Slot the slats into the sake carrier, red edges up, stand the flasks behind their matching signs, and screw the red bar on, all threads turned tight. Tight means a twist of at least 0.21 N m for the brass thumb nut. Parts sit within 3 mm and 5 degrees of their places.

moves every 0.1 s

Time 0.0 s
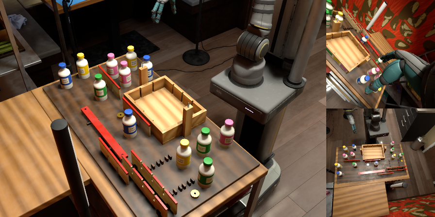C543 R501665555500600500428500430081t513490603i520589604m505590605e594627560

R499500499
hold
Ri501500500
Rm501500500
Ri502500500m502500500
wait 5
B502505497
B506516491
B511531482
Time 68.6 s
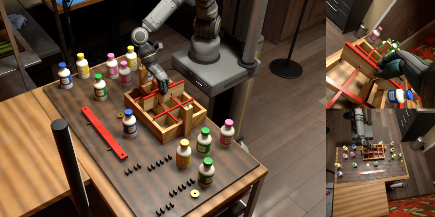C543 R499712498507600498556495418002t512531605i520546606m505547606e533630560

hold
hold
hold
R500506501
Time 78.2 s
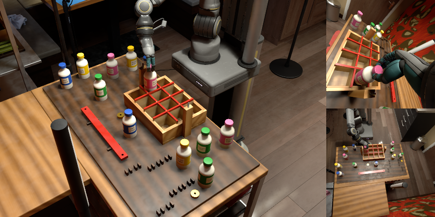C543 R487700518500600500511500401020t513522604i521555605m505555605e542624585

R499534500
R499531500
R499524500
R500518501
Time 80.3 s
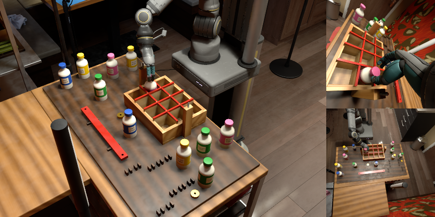C543 R487709518500600500511500401036t512515605i520564605m506564606e540625581

R472461526500509500500
R462473536500513500500
R453490544500516500500
R448503549500518500500
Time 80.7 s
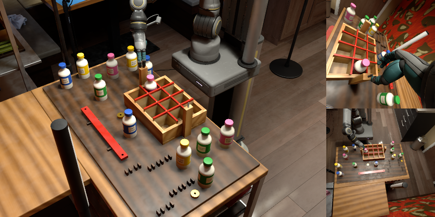C543 R478697527500600500499500400036t512515605i520564605m506564606e541624585

R446511551500518500500
R445515552501519500500
R445517553501519500500e472507471
R445517552501519500500
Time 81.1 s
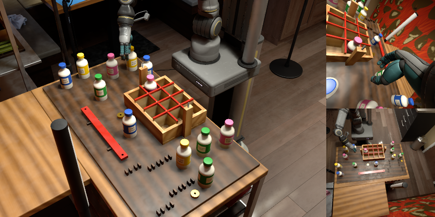C543 R461701542500600500480500402036t512515605i520564605m506564606e535625578

R448517550500518501500
R452516546500516501500
R464516535500512501500
R476516524500508501500
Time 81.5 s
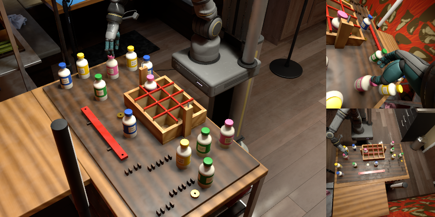C543 R447706556500600500463500407036t512515605i520564605m506564606e524629570

R487513512
hold
R498503502501501500500
R499501500
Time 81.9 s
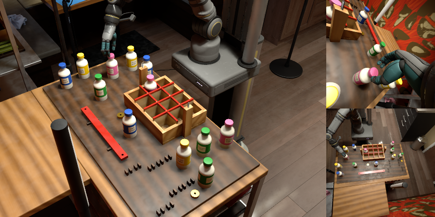C543 R443709559500600500460500408036t512515605i520564605m506564606e521631569

hold
hold
R500505500
R500511500t500503500i500497500m500496500
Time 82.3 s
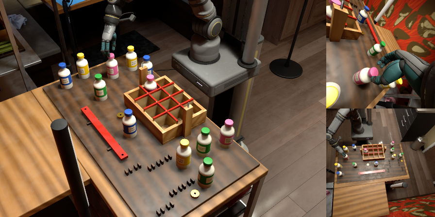C543 R443709559500600501460500409036t512515605i520564605m506564606e521631569

R500515500t500505500i500495500m500494500
R499516500t500505500i500495500m500494500
R499512500t500505500i500495500m500494500
Rt500504500i500495500m500494500
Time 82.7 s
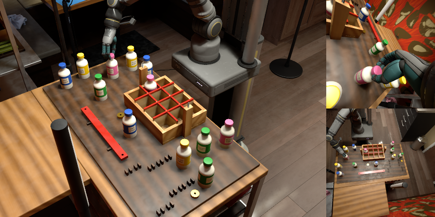C543 R443714559500600501460500408025t513520605i520558605m506557606e519632568

Rt500499500i500495500m500499500
Rt500505498i500498499m500496498
Rt502517495i499493498m499492496
Rt503528490i498489496m499487494
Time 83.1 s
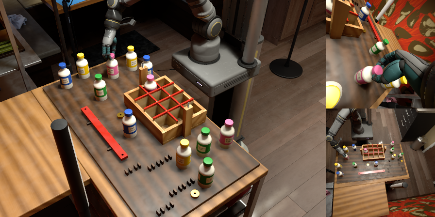C543 R443714559500600500460500409022t513521604i520556605m506555605e519632568

Rt503526491m499488495
hold
hold
Rt502526491i499488496m500488495
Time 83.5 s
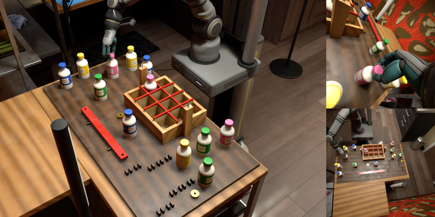C543 R443714559500600500460500409021t513522604i520556605m505555605e519632568

R500499500t502525491
R500493500t502520494i499491498m500491497
R500485500t502521493i498490497m500490496
R500474499
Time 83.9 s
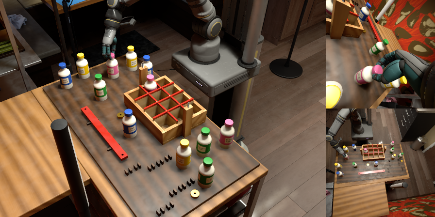C543 R443713559500600501460501408021t513522604i520556605m505555605e519632568

R502467496500499500500t502524491i498488496m499488495
R509466485500495500500
R517471472500491500500t503526490i498487496m499486494
R526476457499487500500t503528489i498486495
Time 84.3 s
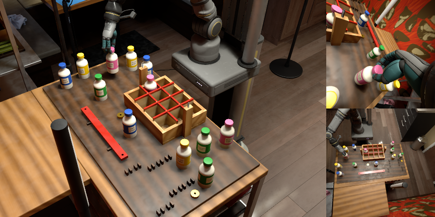C543 R445705557500600501462501408021t512522604i520556605m505555605e525629571

R531480448499485500500
R535481443500483500500
R536481441500482500500
R537481440500482500500
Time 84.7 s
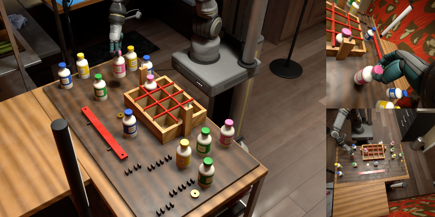C543 R455698540499600500479500402020t512522604i520556605m505555605e532627574

R537481440500482499500
R537481440500482499500
R536482441500482499500
R533484446499484500500
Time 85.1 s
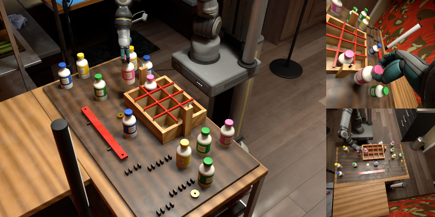C543 R466693522500600501497501400020t512522604i520556605m505555605e535626574

R529488453499486500500
R521497467499490500500
R513505480
R506508491
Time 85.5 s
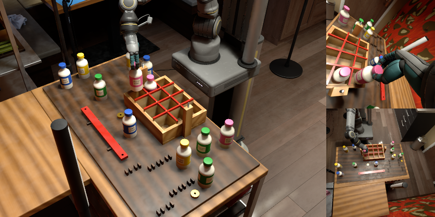C543 R474691509500600500510500400020t512522604i520556605m505555605e535626572

hold
R500502499
hold
hold
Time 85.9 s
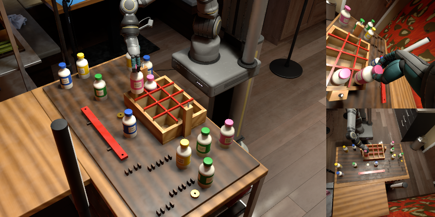C543 R475693508500600500511500401020t512522604i520556605m505555605e535626571

R499502500
R500506500
R500515500e499501492
R500524500
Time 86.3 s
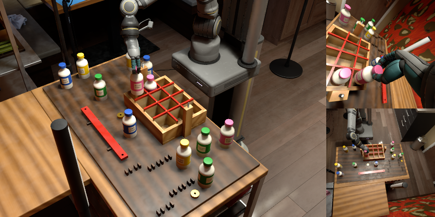C543 R475695508500600500511500401020t512522604i520556605m505555605e535627571

R500531500
R500535500
R499534501
R499531501
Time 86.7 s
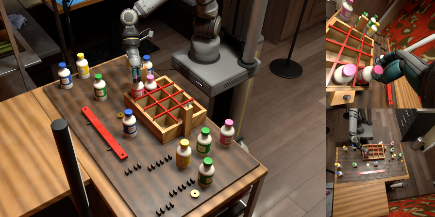C543 R475704508500600500511500401020t512522604i520556605m505555605e533628567

R499524501
R500518501
R500511500
R500507500t503521493i498489497m500490496
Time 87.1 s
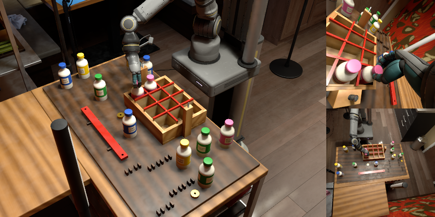C543 R475711508500600500511500401020t512522604i520556605m505555605e532629564

Rt501507498i499496499m500496499
R500502501t500499500i500501500m500501500
R500502501t500499500i500501500m500501500
Rt500499500i500502500m500502500
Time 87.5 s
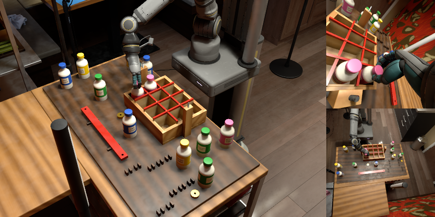C543 R475712508500600500511500401025t512520604i520557605m505557605e532629564

Rt500499500i500502500m500502500
Rt500495500i500506500m500506500
Rt501494500i500506500m500507500
R499500500t501496500i500504500
